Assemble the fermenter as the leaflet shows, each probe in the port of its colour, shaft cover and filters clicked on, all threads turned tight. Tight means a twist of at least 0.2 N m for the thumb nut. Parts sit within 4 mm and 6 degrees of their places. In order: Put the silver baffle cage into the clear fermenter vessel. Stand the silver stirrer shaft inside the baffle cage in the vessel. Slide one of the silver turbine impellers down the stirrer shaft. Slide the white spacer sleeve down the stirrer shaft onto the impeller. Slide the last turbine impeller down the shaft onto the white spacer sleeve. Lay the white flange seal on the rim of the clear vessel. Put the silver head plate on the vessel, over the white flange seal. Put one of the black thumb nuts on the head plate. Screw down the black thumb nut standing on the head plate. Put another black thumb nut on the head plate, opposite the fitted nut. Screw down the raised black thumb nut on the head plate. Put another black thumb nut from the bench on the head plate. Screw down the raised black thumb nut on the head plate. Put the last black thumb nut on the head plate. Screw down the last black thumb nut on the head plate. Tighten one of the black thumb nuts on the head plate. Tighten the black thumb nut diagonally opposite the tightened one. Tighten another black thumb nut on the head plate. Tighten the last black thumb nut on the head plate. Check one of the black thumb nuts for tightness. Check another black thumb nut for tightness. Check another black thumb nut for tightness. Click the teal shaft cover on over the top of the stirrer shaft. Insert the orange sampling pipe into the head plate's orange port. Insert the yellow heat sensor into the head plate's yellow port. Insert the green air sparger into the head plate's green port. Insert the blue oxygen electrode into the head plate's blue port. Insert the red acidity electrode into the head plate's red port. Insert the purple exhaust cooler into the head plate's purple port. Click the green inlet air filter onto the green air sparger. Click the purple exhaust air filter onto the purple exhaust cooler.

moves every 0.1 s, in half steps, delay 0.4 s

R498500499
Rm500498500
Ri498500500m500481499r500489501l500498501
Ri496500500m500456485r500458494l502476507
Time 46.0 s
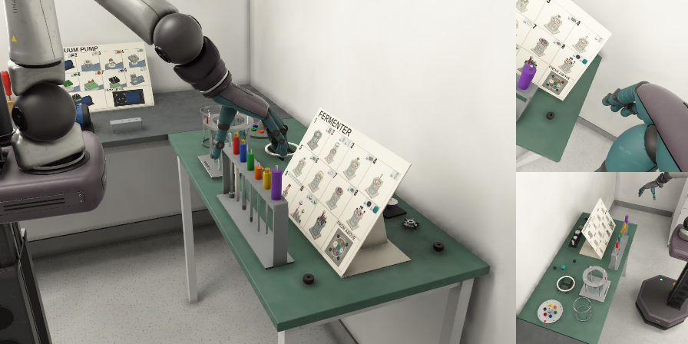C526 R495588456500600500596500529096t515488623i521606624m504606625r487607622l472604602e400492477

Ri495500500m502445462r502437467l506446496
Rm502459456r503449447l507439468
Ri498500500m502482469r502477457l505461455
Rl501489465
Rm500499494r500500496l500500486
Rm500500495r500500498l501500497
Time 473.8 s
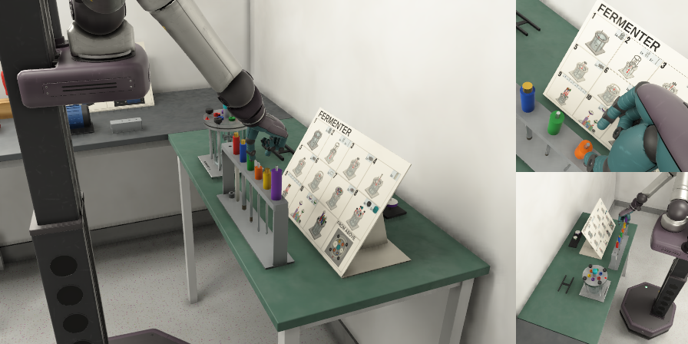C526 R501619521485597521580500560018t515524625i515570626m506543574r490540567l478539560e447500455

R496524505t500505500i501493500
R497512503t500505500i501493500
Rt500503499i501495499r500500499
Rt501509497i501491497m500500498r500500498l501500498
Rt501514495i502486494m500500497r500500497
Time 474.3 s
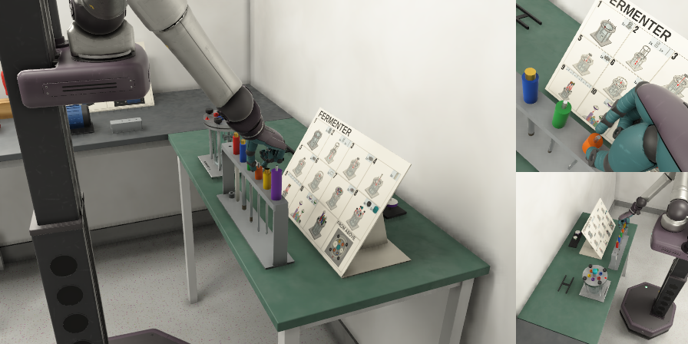C526 R500626521485597521580500560008t515530625i515563626m506543574r490540567l478539560e449508453

Rt502516495i503485494m500500497r500500497l501500497
Rm500500497r500500497
Ri502486495m500500497r500500497l501500497
R499496502t501514495m500500497r500500497
R497476500
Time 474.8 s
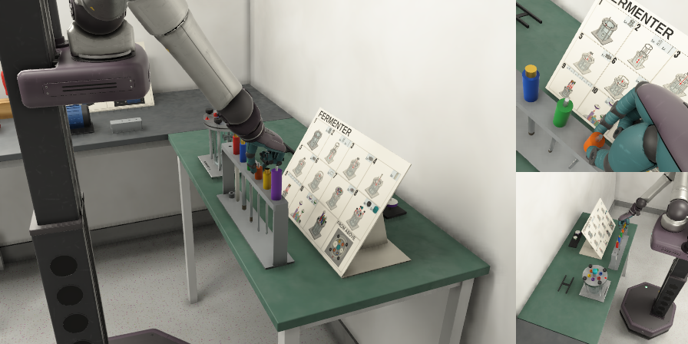C526 R500627522485597521580500560005t515532624i516560626m506543572r490540564l479539558e449510452

R497454500m500500497r500500497l500500498
R497430500502500501500
R497416503
R499410502t502515496m500500497r500501498l500501498
R497406503
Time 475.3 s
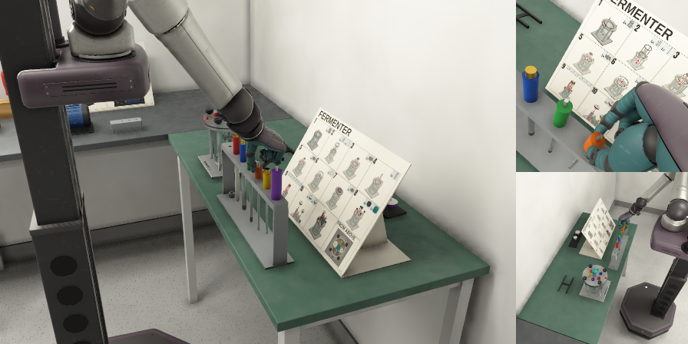C526 R500626522485597521580500560005t515532624i516560625m507544568r490540560l479539555e449509453

R497406500
R496406502m500501498r499501499l500501499
R497406500
R497406503
R499406502r500502499
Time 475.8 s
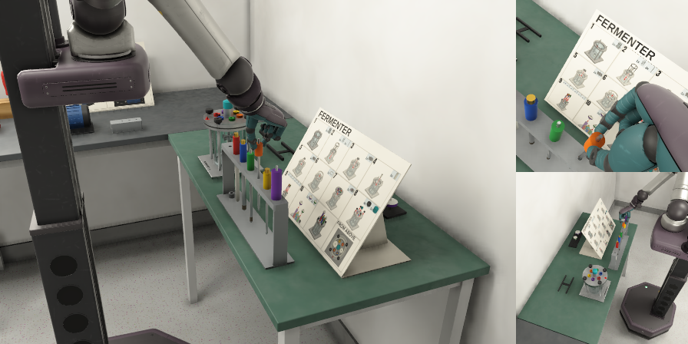C526 R500610522484596521580500560005t515532624i516560625m507544564r490541557l479540552e445494457

R497406503e457422558
R497406503e455426561
R496406505500498500500e454430563
R497408510e454438563
R496410517500496500500e456444563
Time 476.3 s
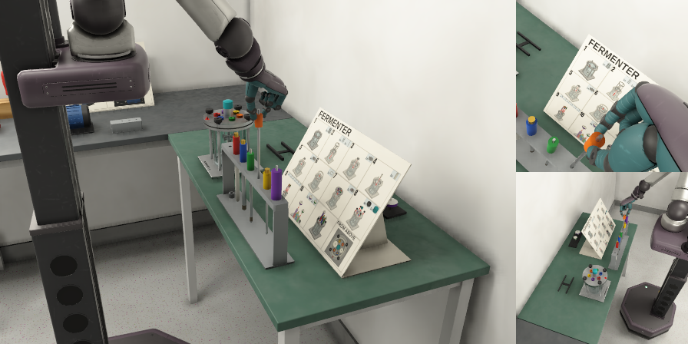C526 R500591522485597521580500560006t515532624i516560625m507545563r490542556l478541551e436478465

R493416533500494500500e462450562
R491424552500490500500
R488438581500486500500
R485454609502480501500
R483478631502476501500
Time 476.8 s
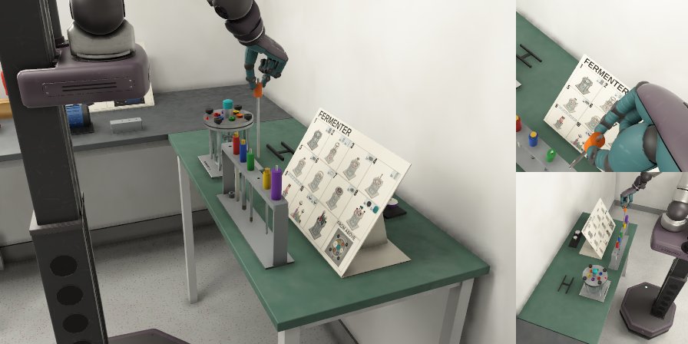C526 R500574523484597521579500561006t515532624i516560625m507545563r490543556l478541551e427465477

R481498643502474501500
R479512648500474500500
R478518650500472500500t503515495
R478520650500472500500
R478520650500472500500
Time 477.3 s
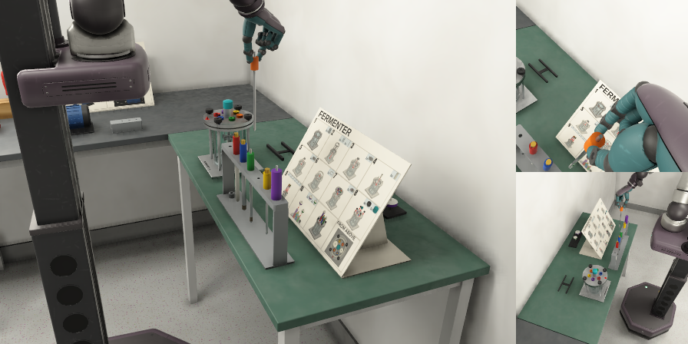C526 R498564541482597519572500569006t515532624i516560625m507545563r490543556l478541551e425458488

R478520650501474498500
R478520650501474498500
R476520651501474498500
R476522651501472498500
R476522651501472498500
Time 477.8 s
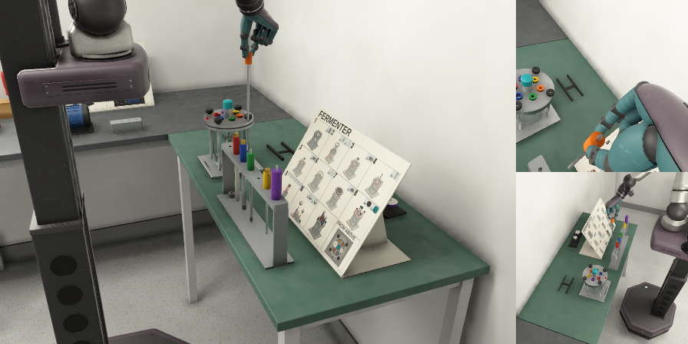C526 R494567570478596515558501582006t516532624i516560625m507545563r490543556l478541551e441459494

R475522650500472500500
R476520649500474500500
R476520649501474498500
R477524642501474498500
R480530628501476498500
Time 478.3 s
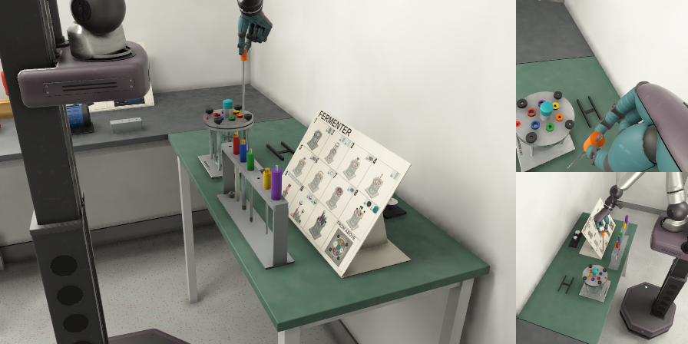C526 R490572599476596511542500591006t516532624i516560625m507545563r490543556l478541551e459463509

R483536593
R488538555501490498500
R494530523
hold
hold
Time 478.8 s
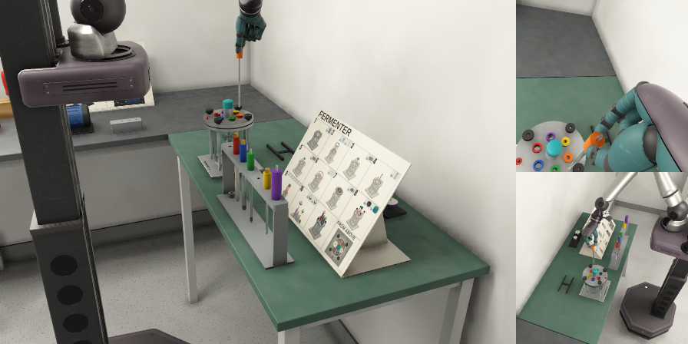C526 R486577627474596506525500597006t516532624i516560625m507545563r490543556l478541551e472470530

hold
hold
hold
hold
hold
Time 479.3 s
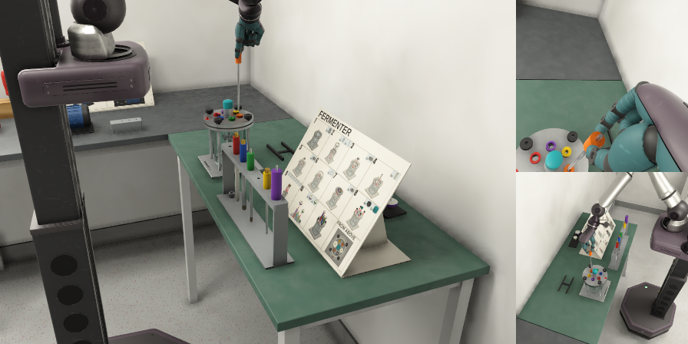C526 R485582632475597506522500597006t516532624i516560625m507545563r490543556l478541551e476475537

R498498493
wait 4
R499508494
R501518493501500498500
R501526493
R501530496t501514496
R500534497
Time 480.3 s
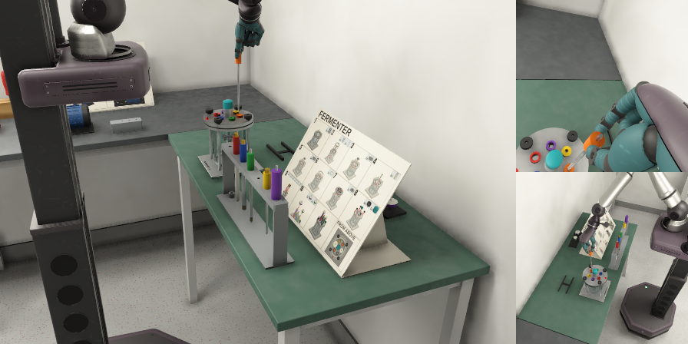C526 R485582632475597506522500597006t516532624i516560625m507545563r490543556l478541551e476475537

R498544499
R497562497
R497582497
R498598496
R498606496
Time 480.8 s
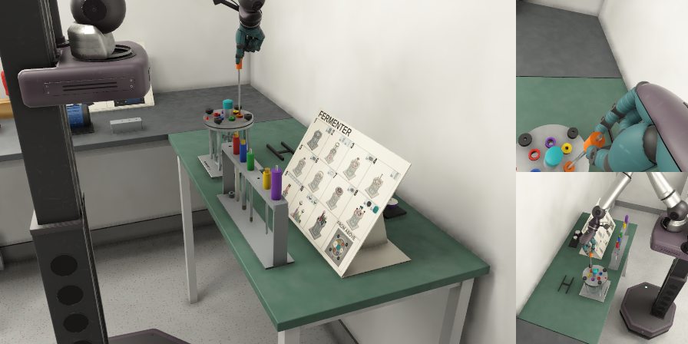C526 R485586631475597506522499597006t515532624i516560625m507545563r490543556l478541551e479478537

R498608496
R497608497501500498500
R497596497
R497582497
R498562496
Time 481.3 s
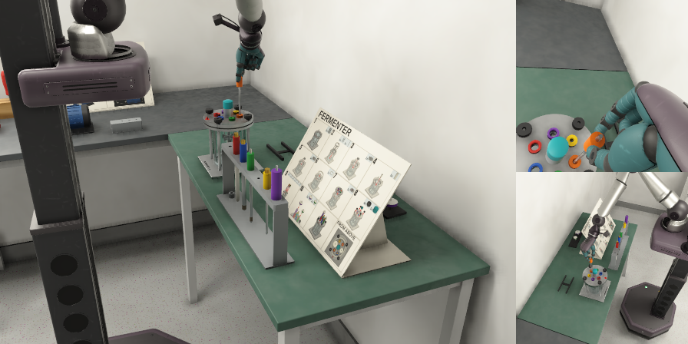C526 R485602631475597506522499597006t515532624i516560625m507545563r490543556l478541551e487490539

R498544496
R500526497
hold
hold
hold
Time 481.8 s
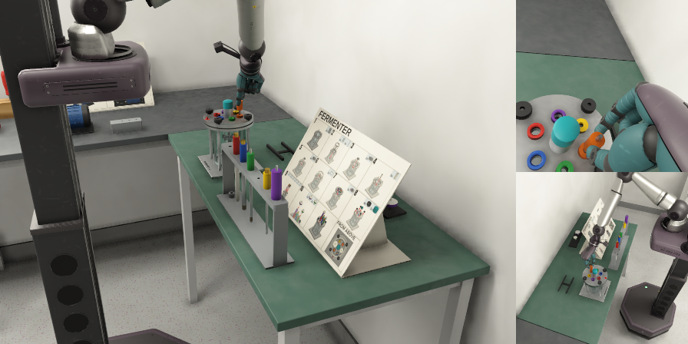C526 R485620631475597507522499597006t515532624i516560625m507545563r490543556l478541551e494506541

hold
Rt501507498i501493498
Rt501500500i500499500
Rt500498500i500502500
Rt500496500i500504500
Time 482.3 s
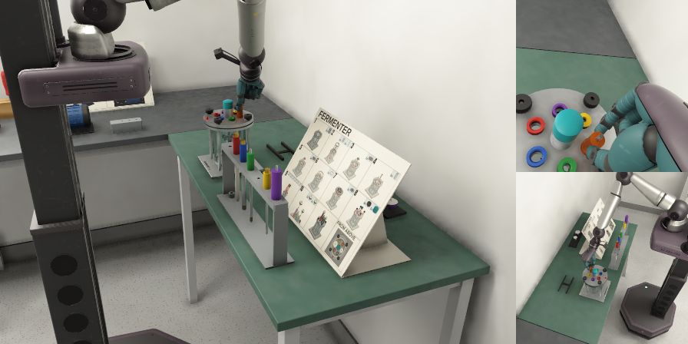C526 R485624631476597507522499597006t515532624i516560625m507545563r490543556l478541551e495509541

Rt500496500i500504500
hold
Rt500499500i500503500m500499505r500498504l500500503
Rm500499504r500499504l500499503
Rm500499508r500498507l501498506
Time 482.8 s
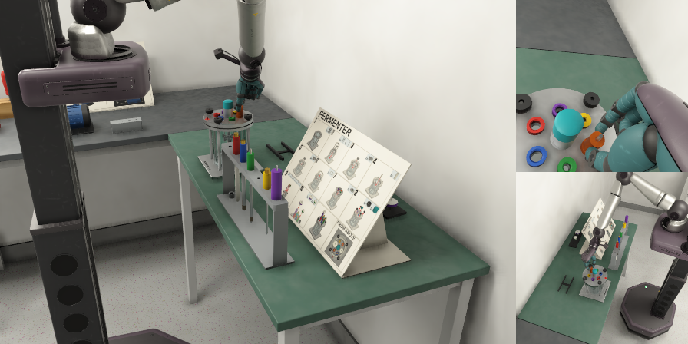C526 R485624631476597507522499597011t515528624i516563626m507545563r490543556l478541551e495509541

Rl500499503
Rr500500504l500500503
Rm499500502r500500502l500500502
R498486496m499500502r500500502
R498466496m500500502
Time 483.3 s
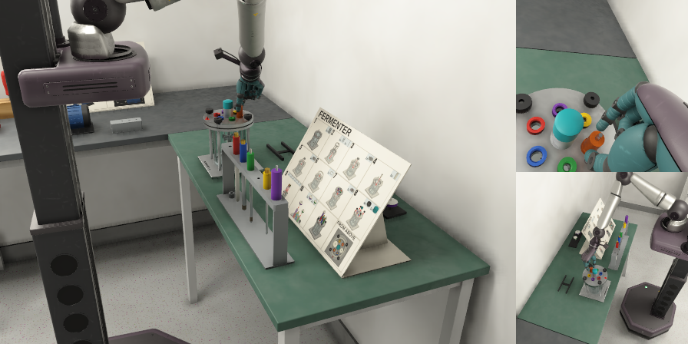C526 R485624631476597507522499597014t515527624i516567626m507543569r490541562l479540556e495509541

R497450497m500500502r500500501l501500501
R498446499
R498456499
hold
hold
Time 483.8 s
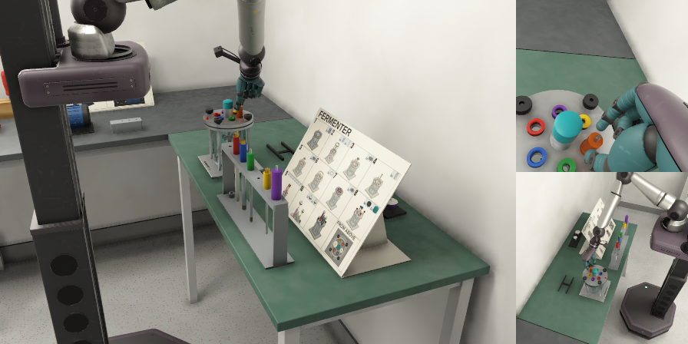C526 R485621631476597507522499597014t515527624i516567626m506543573r490541565l478540558e495507541

hold
hold
hold
R500478484t500497500i500502500
R504462467
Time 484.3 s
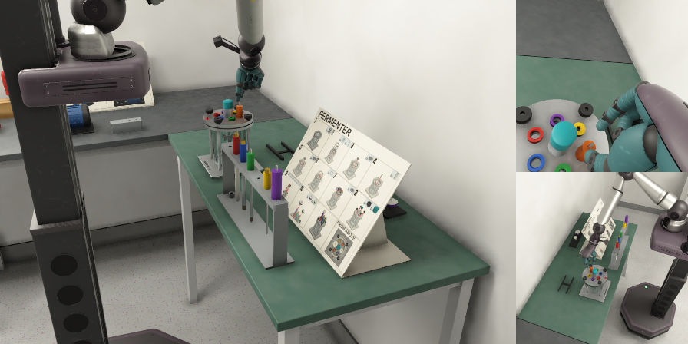C526 R485615631476597507522499597014t515527624i516567626m506543574r490541566l479540559e492501541

R509462430500500497500
R514474392499500494500
R518488365499500492500
R521494352498500490500i499501500
R521498346498500490500
R519498345496500492500
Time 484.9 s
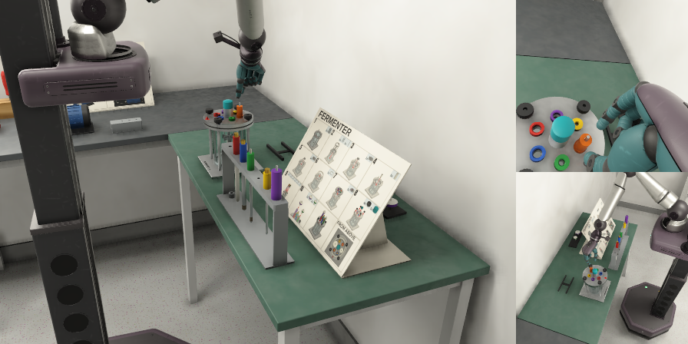C526 R486611625476597507522499597017t515524624i516569626m506543574r490541566l479540559e491497536

R519500345496500492500
R519498345496500492500e450492368
R519500345496500492500e442494372
R519500345496500492500e434496376
R520500343498500493500e427498381
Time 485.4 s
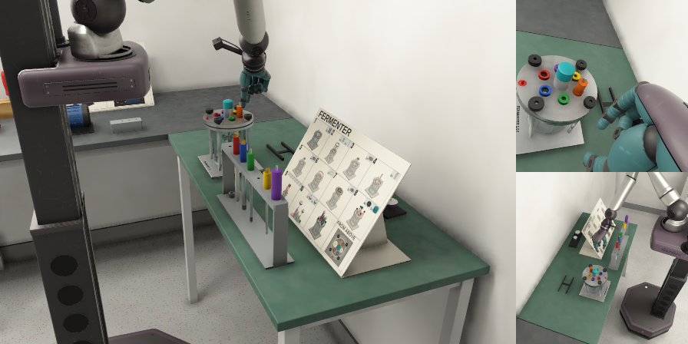C526 R491610597483598505523499597018t515524624i515570626m506543574r490541566l479540559e489494512

R522500344496500492500e419500387
R522500344496500492500e414502393
R521500346498500490500e412506402
R521498346498500490500e411506414
R519498345496500492500e410508421
